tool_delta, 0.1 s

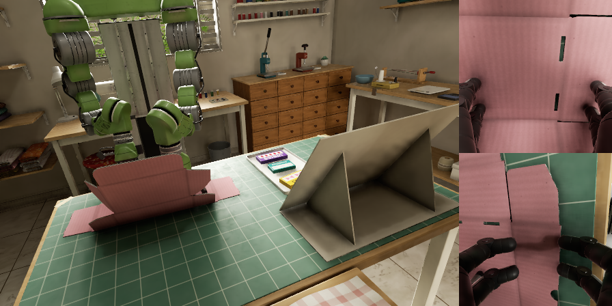R -362 434 748, 8 96 -27, -25 29 93, 44, tips 19 -28 131, 18 33 134, -18 33 134, -18 -28 131. L -188 438 661, 1 100 -3, 96 0 27, 126, tips 18 75 147, 18 -74 146, -18 -74 147, -18 74 146. Base. Camera 453, -4 41 91, 100 9 0

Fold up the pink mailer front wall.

R500486490501500500485t500500500i500490496m500489495r500500500 L506502517497500502492t500489504i500525507m500500500r500500501 B500500500
